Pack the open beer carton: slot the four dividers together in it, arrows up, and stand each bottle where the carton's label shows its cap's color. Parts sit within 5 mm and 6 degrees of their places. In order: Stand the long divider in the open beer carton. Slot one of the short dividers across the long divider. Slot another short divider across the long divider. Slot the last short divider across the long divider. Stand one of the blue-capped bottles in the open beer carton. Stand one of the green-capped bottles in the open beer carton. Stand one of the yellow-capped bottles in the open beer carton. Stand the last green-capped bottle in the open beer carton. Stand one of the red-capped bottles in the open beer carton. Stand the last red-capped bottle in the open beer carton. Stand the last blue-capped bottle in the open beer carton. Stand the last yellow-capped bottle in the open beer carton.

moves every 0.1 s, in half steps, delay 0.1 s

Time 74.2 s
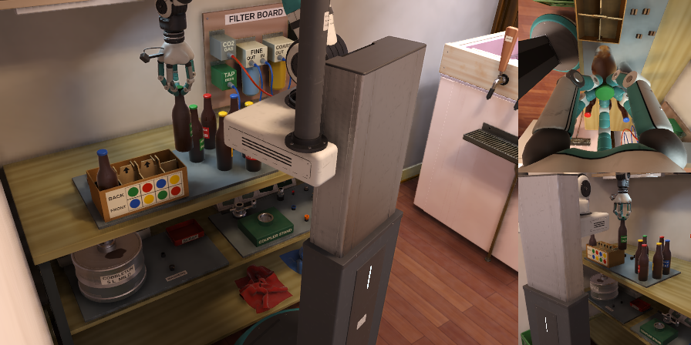C531 R432630592500600500529500596020t500481646i517494647m511514646r489514647l483494646e502507547

R407464457
R404474455499496502500
R405484453
R406492451500496500500
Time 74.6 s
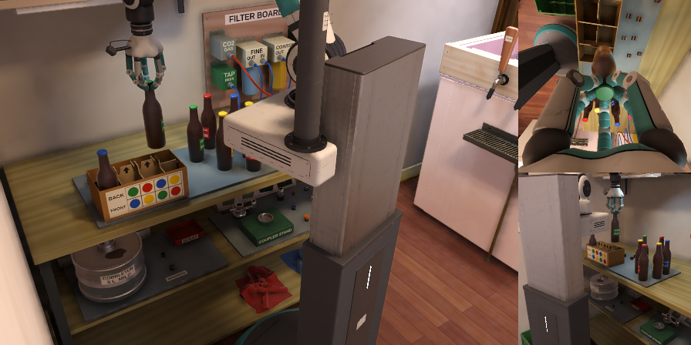C531 R411626582501600500526500596020t500481646i517494647m511514646r489514647l482494646e493511545

R407496450
R407500445499496502500
R411506443
R417510440501498503500
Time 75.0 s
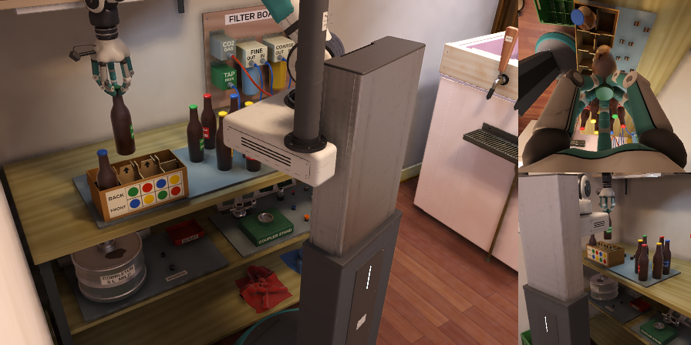C531 R393627572501600500524500597020t500481646i517494647m511514646r489514647l482494646e480519543

R433512444501498503500
R452510455499496502500
R474506473
R491502488
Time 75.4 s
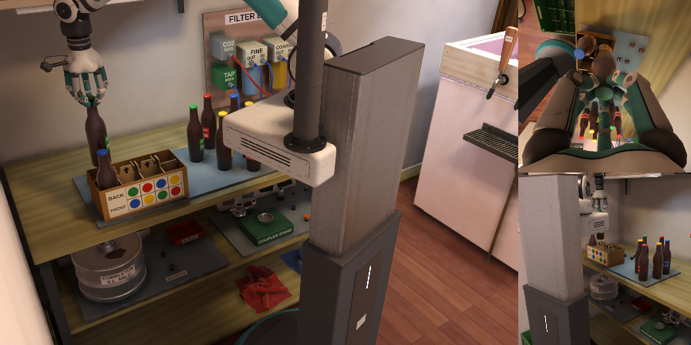C531 R381630563500600500522500598020t500481646i517494647m511514646r489514647l483494646e472526541

hold
R503494499
hold
hold
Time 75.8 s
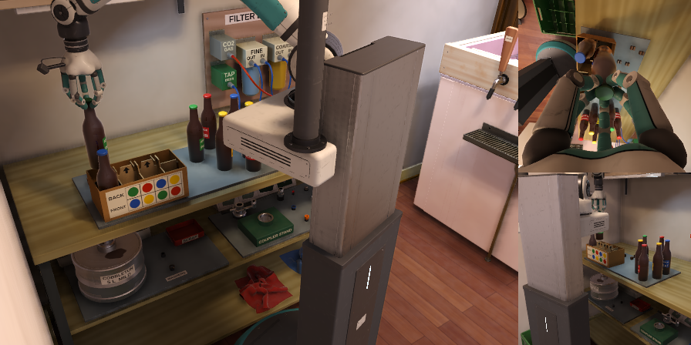C531 R380631562500600500522500598020t500481646i517494647m511514646r489514647l482494646e471526540

R504508500502500501500
R504520500
R504532500
R503538502
